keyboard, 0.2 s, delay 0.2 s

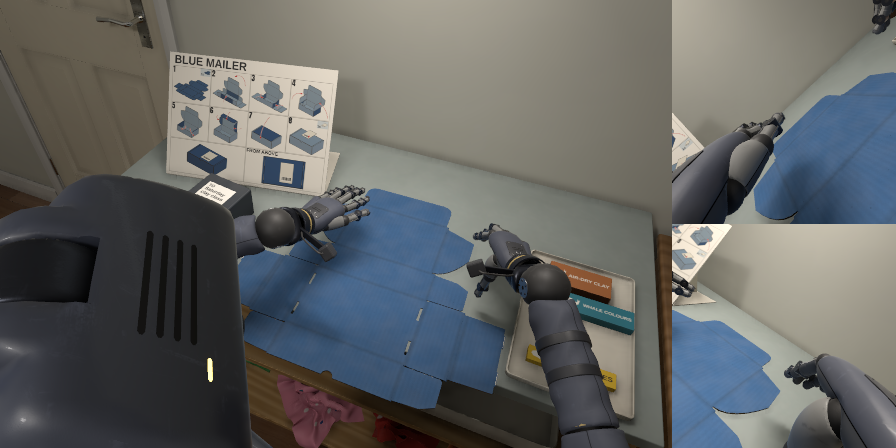R 294 728 651, -18 91 37, 14 -35 93, 96, tips 15 -13 123, 21 106 124, 4 106 125, -13 107 122, -28 104 102. L 18 756 758, 24 92 31, -58 39 -71, 28, tips 55 -104 74, 26 -140 101, 5 -153 102, -18 -145 97, -39 -121 88. Base. Camera 1601, 1 69 72, 100 -1 0

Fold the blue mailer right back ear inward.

R> d7 r5 w5 i2 j7 L> d2 f10 s43 i2 q3 l1
